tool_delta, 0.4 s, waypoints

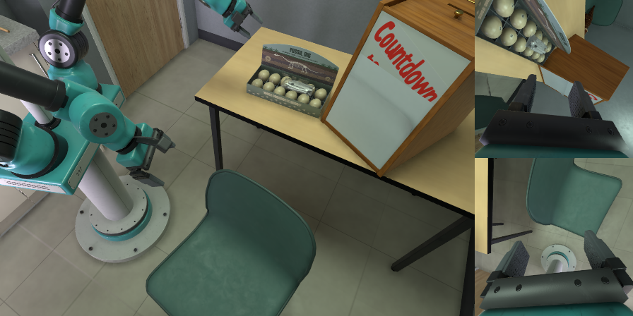R -187 585 403, 46 89 5, -15 13 -98, 94. L 56 593 1009, 78 63 -3, 62 -77 17, 56. Camera 1629, 0 81 58, 100 0 0

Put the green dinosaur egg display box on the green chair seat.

R500500500 L518534546484477566500
